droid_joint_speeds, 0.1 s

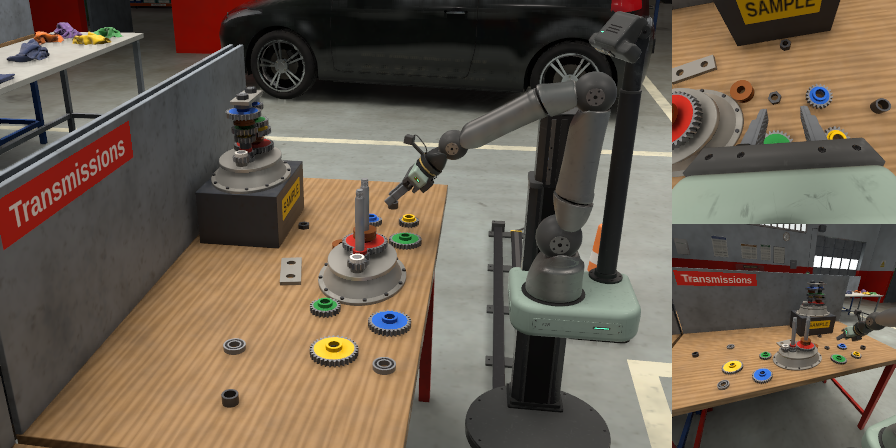R joints 93 -13 -3 133 -1 14 0, -3 -439 120, -6 -71 -70, -100 9 -1, 46. Torso joints 318. Camera 1920 -252 863, -91 -16 -39, -17 99 -2

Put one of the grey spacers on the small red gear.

[-0.67, 0.15, -1.26, -0.12, 0.66, 0.04, -1.14, 0.58, 0.000]
